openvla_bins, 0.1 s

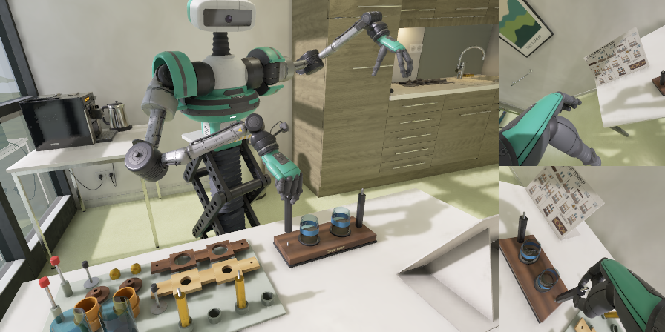R 108 89 770, 4 92 39, 69 25 -68, 7, tips 15 31 124, 16 63 125, 7 45 62, -10 43 56, -22 42 51. L 525 -347 1042, 5 92 38, -61 -28 74, 96, tips 15 12 123, 21 -106 124, 4 -106 125, -13 -107 122, -28 -104 102. Base. Camera 1309, -5 -92 -38

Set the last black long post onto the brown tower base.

128 128 128 128 128 128 0 128 128 128 128 128 128 128 128 128 128 128 128 128 128 128 128 128 128 128 128 128 255 128 128 128 128 128 128 128 128 128 128 128 128 128 128 128 128 128 128
